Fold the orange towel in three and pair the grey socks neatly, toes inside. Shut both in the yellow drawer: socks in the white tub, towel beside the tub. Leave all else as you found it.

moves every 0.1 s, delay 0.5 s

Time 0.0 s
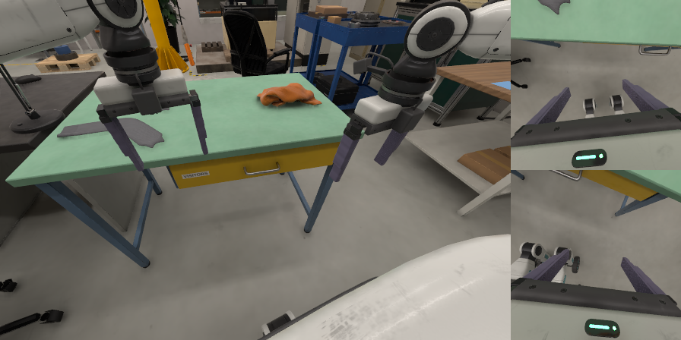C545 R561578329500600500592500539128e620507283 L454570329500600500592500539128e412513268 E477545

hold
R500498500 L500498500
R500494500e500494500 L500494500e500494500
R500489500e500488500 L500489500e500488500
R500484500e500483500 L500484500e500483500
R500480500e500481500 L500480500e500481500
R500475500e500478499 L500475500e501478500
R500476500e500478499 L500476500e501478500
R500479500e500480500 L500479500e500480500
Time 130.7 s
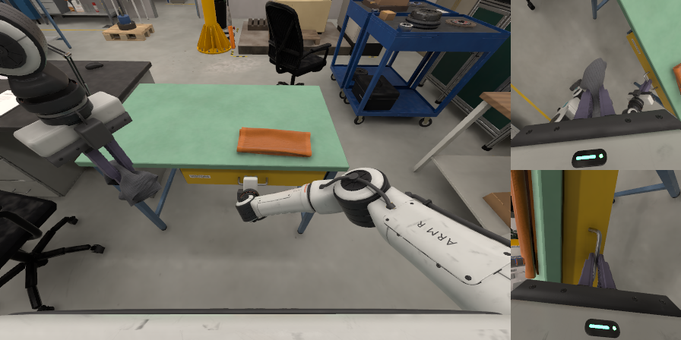C552 R496664364502564577498577436010e549572293 L431584310499600500549501587014e373535266 E500552

R499507450484500500500
R499507448484500500500
R499507447483500500500
R499507447483500500500
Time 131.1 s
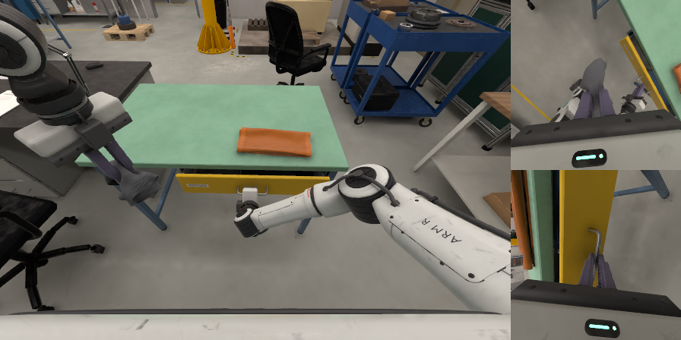C552 R496664350502566575498575434010e551571294 L431584310499600500549501587014e373535266 E500552

R499506447483500501500
R499506446483500501500
R499506446483500501500e503502499
R499506447484500501500
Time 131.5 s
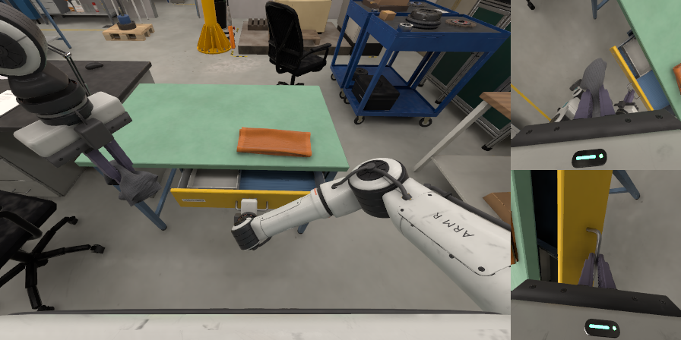C552 R495665331501579562498562421010e555568296 L430584310499600500549501587014e373535266 E500552

R499506449485500501500
R499505451485500500500
R499505453486500500500
R499505454488500501500
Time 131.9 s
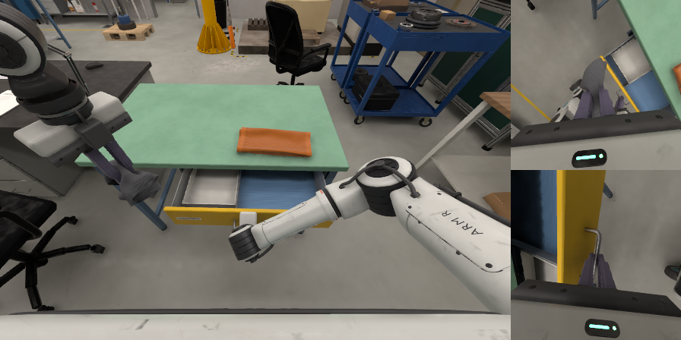C552 R495665311501590543498543410010e558568296 L431584310499600500549501587014e373535266 E500552

R499504455489500501500
R499504456488500500500
R499504456488500500500
R499503459489500500500
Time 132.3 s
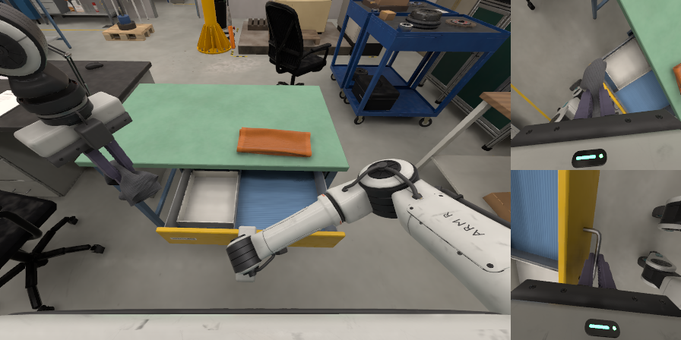C552 R494665293501597525497525403010e559569295 L431584310499600500549501587014e373535266 E500552

R499503471
R500503486496500501500
hold
hold
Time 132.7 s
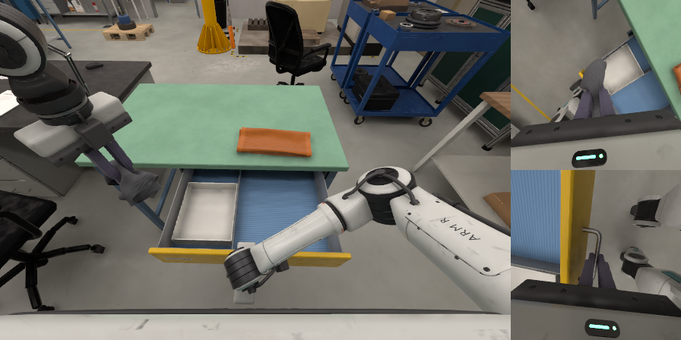C552 R494666276500599511497511401010e559572294 L431584310499600500549501587014e373535266 E500552

R500500500500500500500
hold
hold
hold
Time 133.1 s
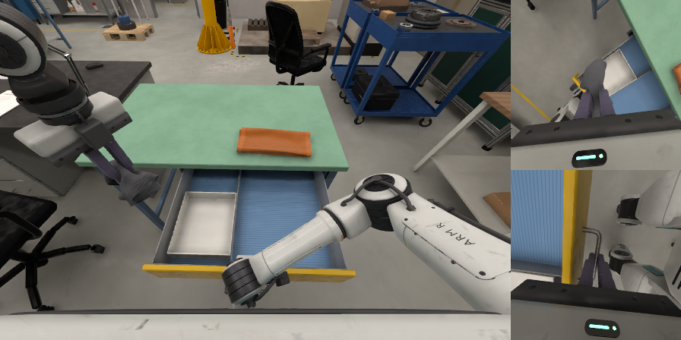C552 R493666266500600503497503400010e559575292 L431584310499600500549501587014e373535266 E500552

R500500500500500500512 L508510504500494500500
L516521508500488500500
R500501498499500500500 L518525509500486500500
R500500496 L518525509501486499500
R500495497 L518528508501486499500
R500488499 L518532508500488500500
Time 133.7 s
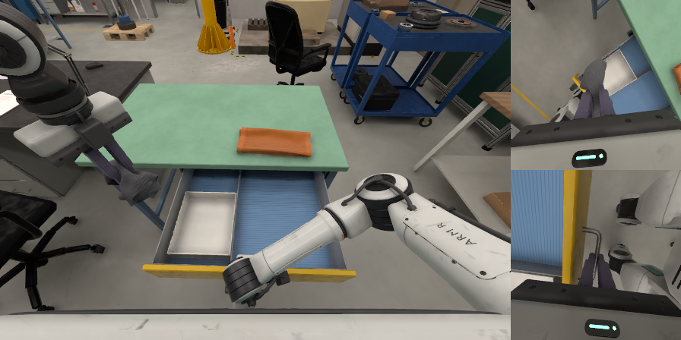C552 R493666266500600503497503400010e559575292 L431584310499600500548500588014e373535266 E500552

R500479501 L517538508500489500500
R501473501 L517542509501490500500
R500470501 L517543508501491499500
R501470502 L516544507501492499500e512517508
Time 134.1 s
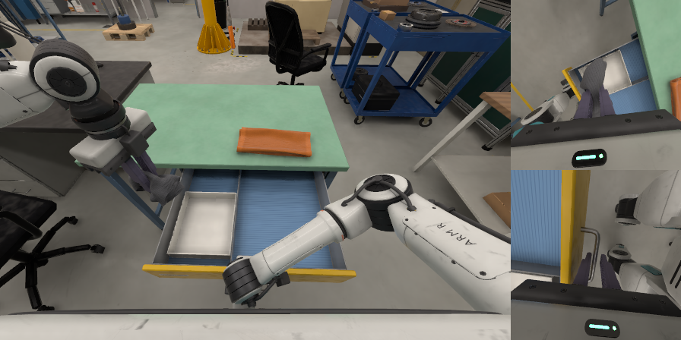C552 R493666265500600502498502400022e559575292 L439596314500600500528500596014e377539272 E500552

R506470509500497499500 L512545506501493500500
R513471517500493499500 L508544504501495500500
R520472524501490498500 L503544502
R524473528501489498500 L501544501
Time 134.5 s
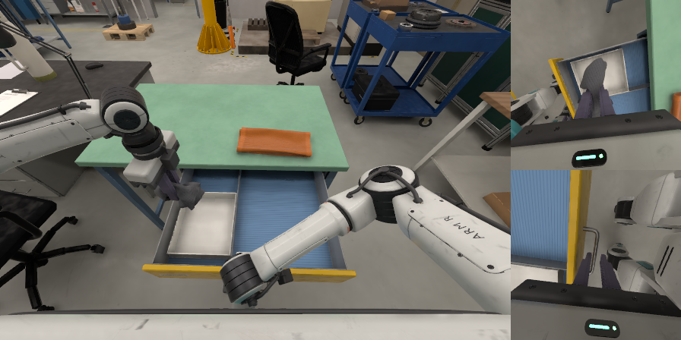C552 R494656265500600502497502400022e560571294 L447613318499600499512501599014e383547278 E500552

R525473531501488498500 L500544500
R526474531502487498500 L500543500e507515498
R525477529502486498500 L500538500e508513499
R525480527502486497500 L499532500e507512499
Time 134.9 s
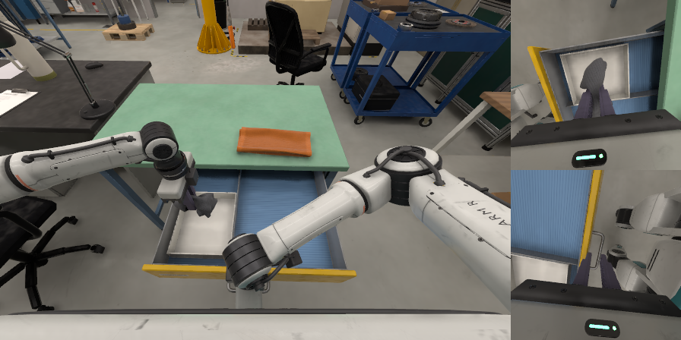C552 R498642270500600502505502400022e564563298 L452633320500600500503500600014e388555281 E500552

R524484524502485497500 L500524500500499500500
R524488521503484497500 L500516500
R525490520503483497500 L500513499
R525490520502483497500 L499512500
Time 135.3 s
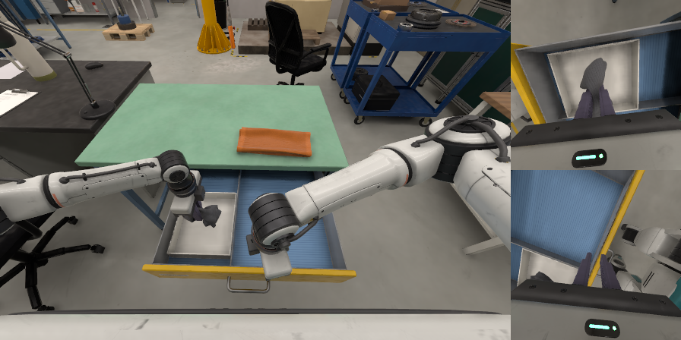C552 R509630284502600505524505403022e577550300 L451653320500600500503500600014e391563280 E500552

R524491520502483497500 L500511500
R524491520503482497500 L500512500
R524490520503482497500 L500512500
R524490519502483497538 L501511500500500500540
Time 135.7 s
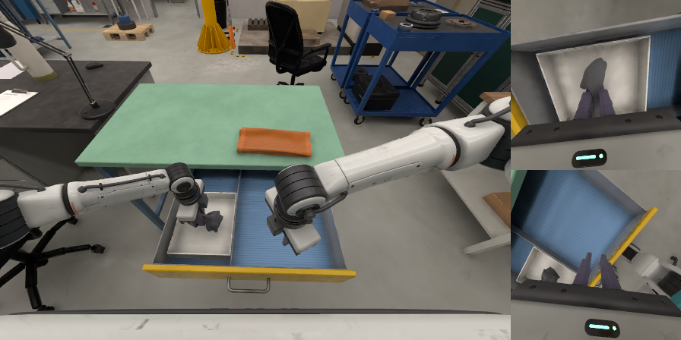C552 R520624294505599510546507412022e588540298 L452663320500600500503500600014e394568280 E500552

R524490519502483497500 L501508500500500500540
R524490520503483497500e518488485 L499504500500500500540
R524491520503483497500e518489484 L499501500501500500540
R524490520503483497500 L500501500501499500540
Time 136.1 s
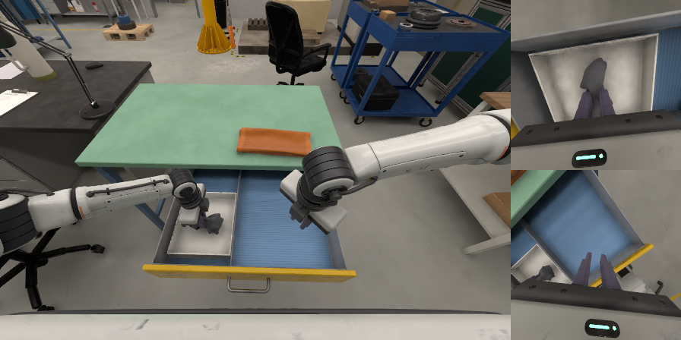C552 R531619303505599515569507428022e599534294 L451668320500600500503500600014e396570279 E500552

R523490520502482497500 L500500500500499500540
R524490520502482497500 L500500501500500500536
R524490519503483497500 L500500501
R523490519503483497500
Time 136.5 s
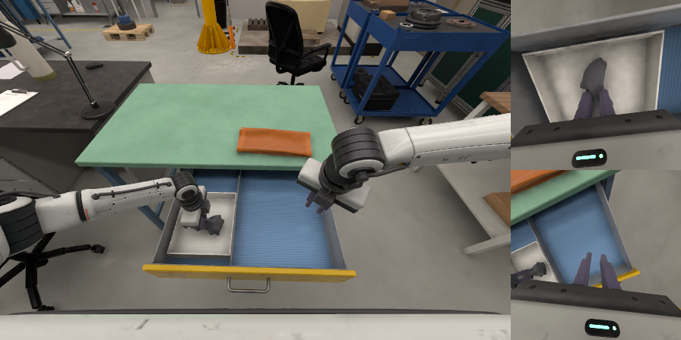C552 R541615312505598520586506449030e608529287 L451671320500600500503500600025e397572279 E500552

R522491518502483497500 L500497500
R520492517502485497500 L500492500
R512495510502491498500 L500476500e493487502
L500460500e488480503
